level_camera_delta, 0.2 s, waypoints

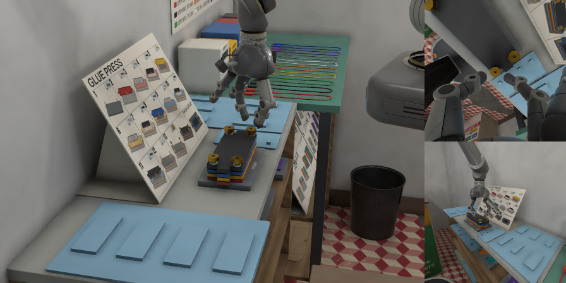R 90 510 1353, 0 100 0, -53 0 85, 33, tips 0 -29 176, 30 124 157, 0 27 178, -30 125 157. Base. Camera 616, 0 39 92, 100 1 0

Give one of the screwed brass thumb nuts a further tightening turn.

R500528500500500500501t500500500i500500500m500500500r500501500 B500500500
